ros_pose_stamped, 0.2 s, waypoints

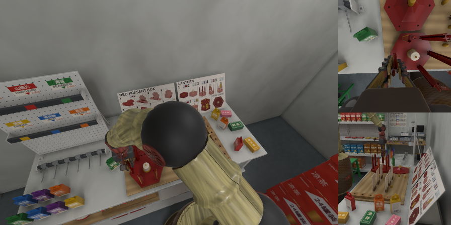R 390 366 155, 0 0 -100, 20 -98 0, 14. Camera 54 188 945, 66 -8 -75, -11 -99 0
pose: {position: {x: 0.3895, y: 0.3659, z: 0.1546}, orientation: {x: 0.995, y: 0.101, z: 0.000, w: 0.000}}
gripper: {position: 0.0143}

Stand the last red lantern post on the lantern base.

pose: {position: {x: 0.3898, y: 0.3650, z: 0.1495}, orientation: {x: 0.995, y: 0.101, z: 0.000, w: 0.001}}
gripper: {position: 0.0074}
